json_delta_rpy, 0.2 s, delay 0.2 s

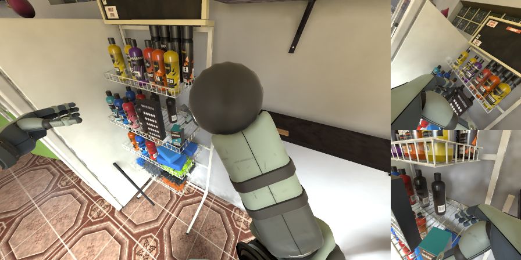R 598 -236 150, 48 53 -70, 72 -69 -2, 79, tips 13 -6 104, 18 85 105, 3 85 105, -10 86 102. L 495 84 358, 24 -97 -6, -97 -24 8, 81, tips 13 10 103, 18 -89 104, 3 -89 105, -11 -90 102. Camera 129 -40 524, 67 -37 -64, -48 -88 0

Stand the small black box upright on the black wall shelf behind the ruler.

{"right": {"position": {"x": 0.9, "y": 1.1, "z": -0.7}, "rotation": {"roll": 0.2, "pitch": 0.1, "yaw": 0.0}}}
